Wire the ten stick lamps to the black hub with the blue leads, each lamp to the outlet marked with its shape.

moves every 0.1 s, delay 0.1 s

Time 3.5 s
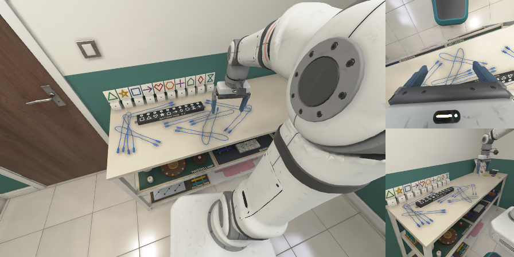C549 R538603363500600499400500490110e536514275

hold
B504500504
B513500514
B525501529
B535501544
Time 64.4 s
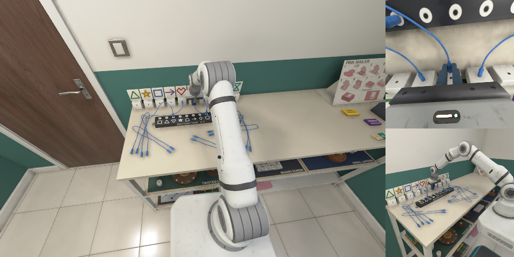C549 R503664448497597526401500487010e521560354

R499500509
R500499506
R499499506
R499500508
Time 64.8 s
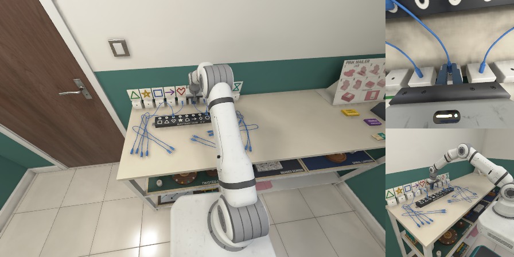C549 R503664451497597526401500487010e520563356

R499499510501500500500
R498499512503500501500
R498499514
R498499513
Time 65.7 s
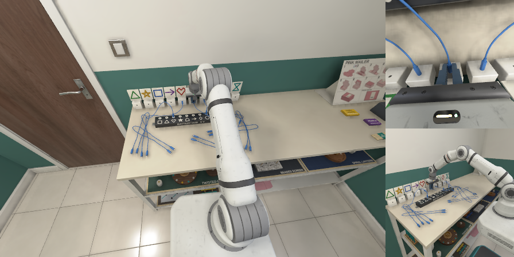C549 R503664454497597525401500487010e520565358

R500499498
hold
R500499498500500500500
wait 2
R500499498499500500510
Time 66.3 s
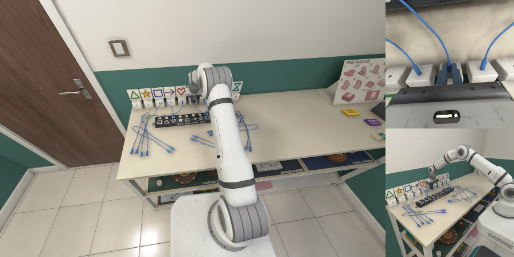C549 R503664453497596526401500487010e520564356

R500499498499500500509
hold
hold
R501493499500499499500
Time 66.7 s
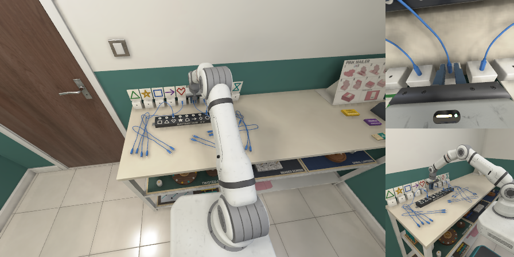C549 R503664453496597525401500487020e520564357

R501480497500497498500
R503467495499491495500
R506461492497483491500
R511463489496476487500
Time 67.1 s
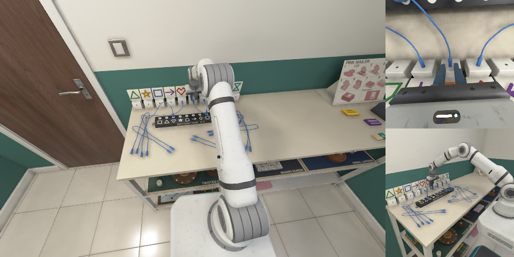C549 R504653451500597524403506475019e520559353

R517469485496473485500
R523476481496472484500
R529482478496472485500
R533487475496473485500
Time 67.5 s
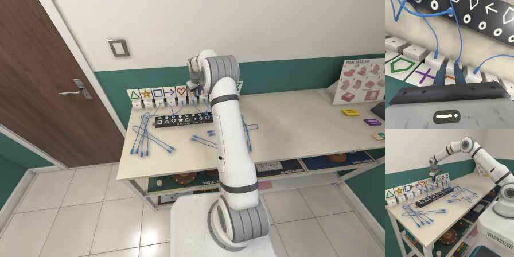C549 R513643445512597521423522440019e522550347

R535491473496473485500
R537493471496474485500
R539495471496474485500
R540497470496474485500
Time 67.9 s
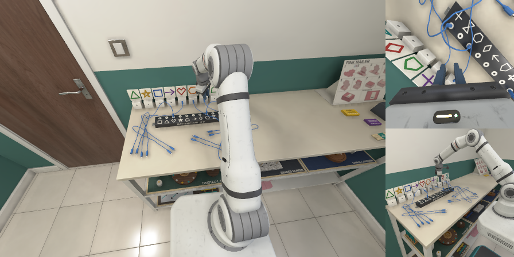C549 R527640433523595522456531416019e526540338

R539499469496474485500
R539501470496474485500
R540502471496474485500
R539504471495474485500
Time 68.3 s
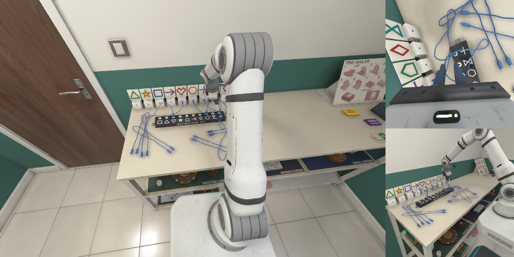C549 R543640422533590528496531405019e531532329

R537506472495474485500
R534509474496474485500
R531512477496473485500
R527516481496473485500
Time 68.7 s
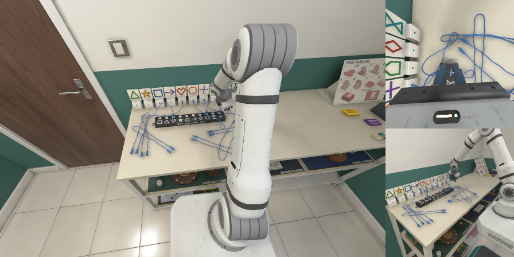C549 R557643411539585537537522410019e536528323

R522519485496474485500
R516523490496476486500
R512526494497478488500
R508529498497481490500
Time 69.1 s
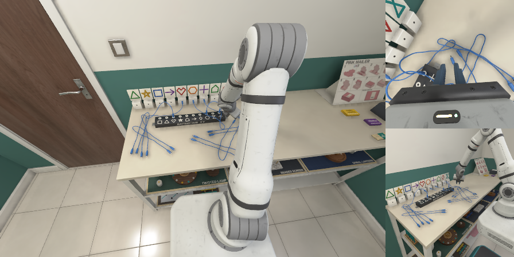C549 R565652406540579546568508427019e539530325

R504532501498485492500
R502526503499490494500
R501515502500495497500
R500503500500498499500
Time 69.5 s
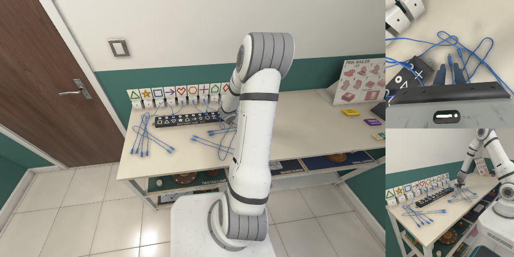C549 R566662406539577550579500438019e540535332

hold
hold
R506503507500498500500
R510507513500496500500
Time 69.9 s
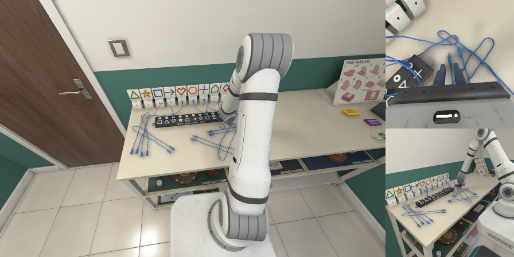C549 R566662407539577551580500440019e541535333

R511514514500496500500
R507517510500496500500
R503516504
R501512502
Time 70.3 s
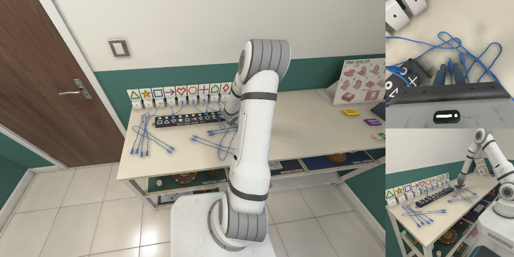C549 R569669411536577552583500444019e544540338

R501508500
R500506500
hold
R500502499500500500481
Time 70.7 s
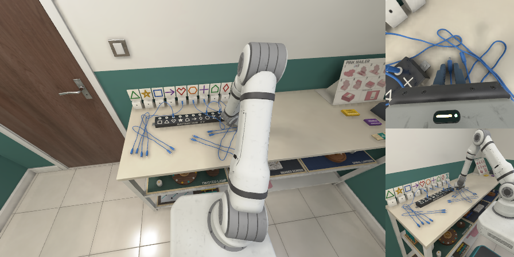C549 R569671412536577553583500444019e544542340

hold
hold
hold
hold
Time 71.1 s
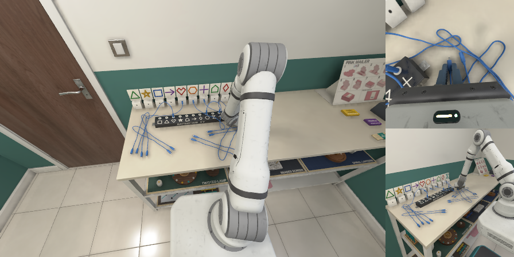C549 R570671411536577553583500444010e544542340

hold
hold
R499488501500501502500
R499472501502504504500
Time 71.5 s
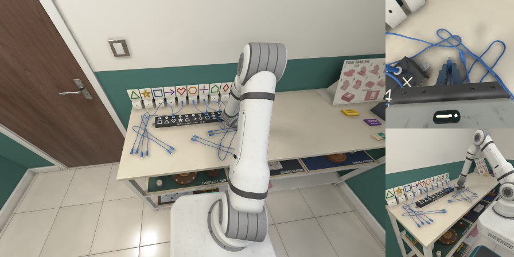C549 R569670411536577553582500443010e544541339

R498456501506511509500
R497453500510517515500
R494456503512521520500
R491464503512522523500
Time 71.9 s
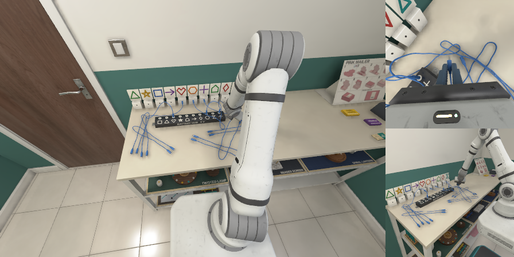C549 R569654412534577554571518431010e543533330

R487471505511522524500
R485477506510521525500
R482482507509521527500
R480486507508520528500
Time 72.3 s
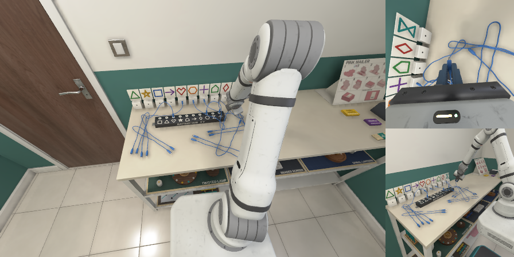C549 R562643414523579557530550419010e542526319

R478490508508520528500
R477493509507520528500
R477495509506520528500
R477496509506519528500
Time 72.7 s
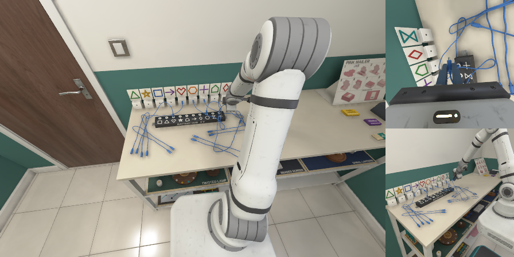C549 R553639418508579561485561422010e541525318

R476498509506519529500
R476500509505519529500
R478502508505520528500
R479503507504520528500
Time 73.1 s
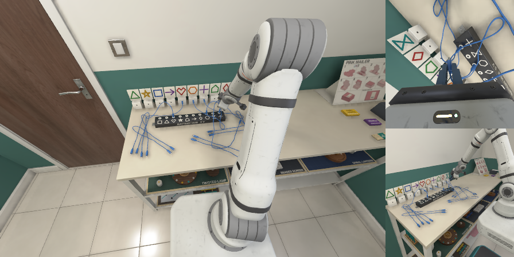C549 R544639421495575566442552437010e541526319

R481505507504521528500
R484508506503522528500
R487512505503522527500
R490514504502522526500
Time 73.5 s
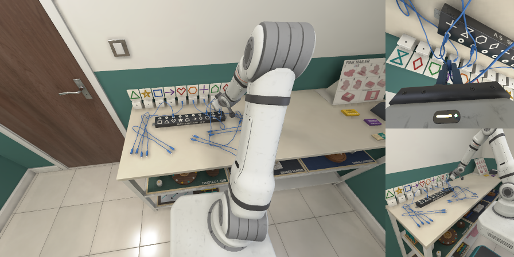C549 R537642424488569572411525461010e540529323

R493521502501522523500
R497527501500519520500
R499526500500512512500
R500518500
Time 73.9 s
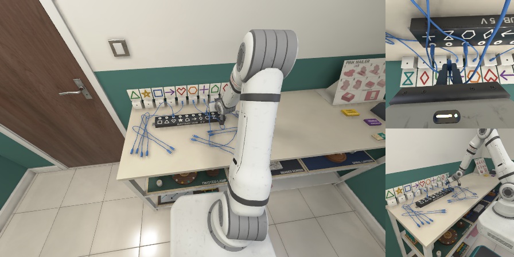C549 R535651424489565575401500486010e539534331

R500508499
R500503499
hold
hold
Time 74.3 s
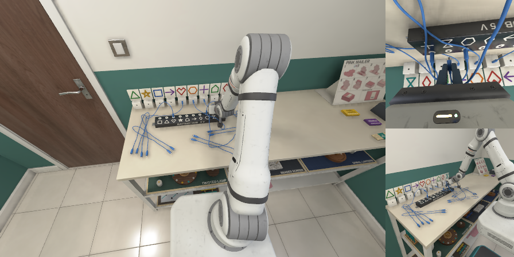C549 R535654424489565575401500487010e539535333

hold
R500504500
R500509500
R500511500
R500509500
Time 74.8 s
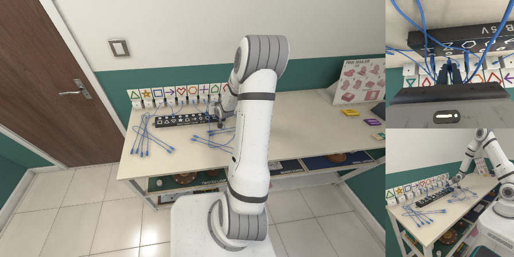C549 R535657424489565575401500486010e539537335

R501506500
R501506500
R501508500499500500500
R500510500
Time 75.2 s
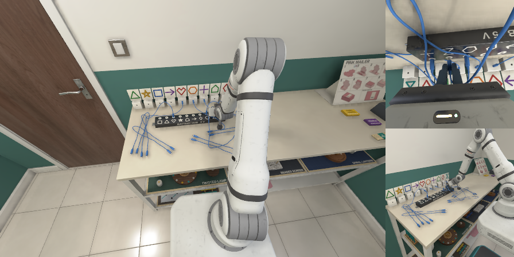C549 R535659425489565575401499486010e540538337

R500513500498501500500
R500515500497501499500
R500514500
hold
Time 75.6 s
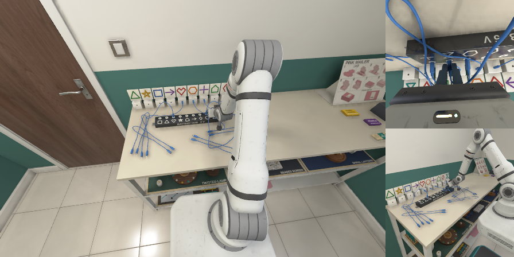C549 R535661425490565576401500487011e540539338

hold
R500504499498500500500
R500500499499500500500
R500498499
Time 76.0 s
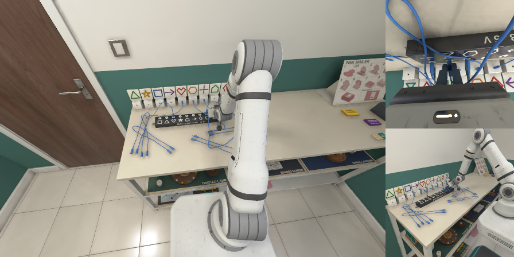C549 R535660424490565576401500487010e539539337

hold
hold
R501498499500500500510
R501498499500500500509
hold
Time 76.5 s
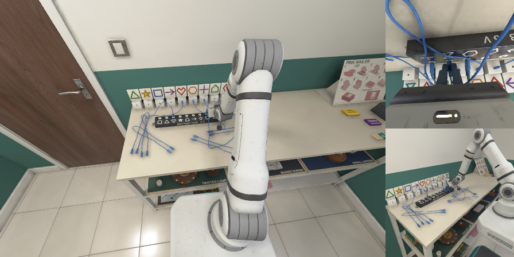C549 R535660424490565575401500487013e540539337

hold
R500498499
R502487495499501500500
R508474490498503500500
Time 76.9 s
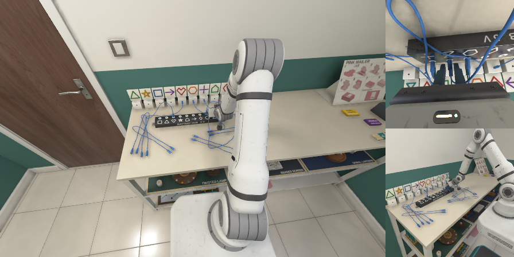C549 R536658423490566575401500487019e539537335

R524467486494508499500
R541470485489514499500
R554480486485518500500
R560490485484519501500
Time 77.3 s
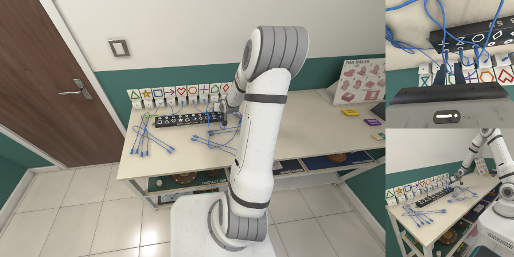C549 R550647418502575566400500504019e542529323

R562499485483519502500
R561506485483519503500
R553517487480518506500
R544528489479517508500
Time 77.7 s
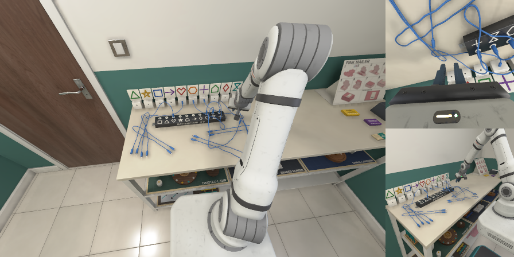C549 R573649413513589544404499529019e550530324

R526537494481512507500
R512538497486507505500
R502526499492503502500
hold
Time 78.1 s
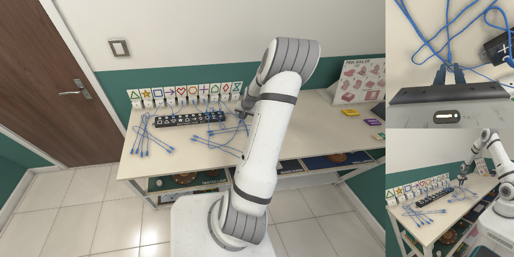C549 R580663410510597523409500541019e555539334

hold
hold
hold
R498504498500501500500
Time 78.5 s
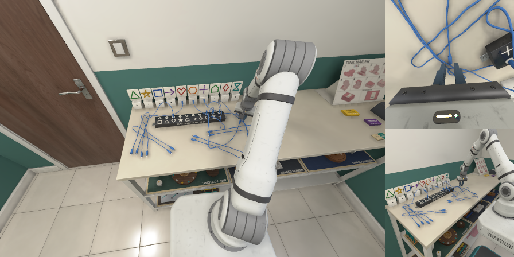C549 R580663411510597523409500541019e555539334

R497509496500502500500
R497515496500502500500
R498517497
R499516498
